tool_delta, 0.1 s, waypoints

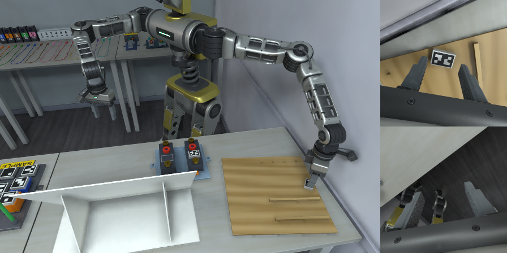R -370 613 832, 0 100 0, -97 0 25, 68. L 424 721 575, 0 100 0, -46 0 -89, 52. Base. Camera 772, -2 63 77, 100 2 0

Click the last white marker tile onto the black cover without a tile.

R500500500500500500500 L500500526500500501500 B500500500
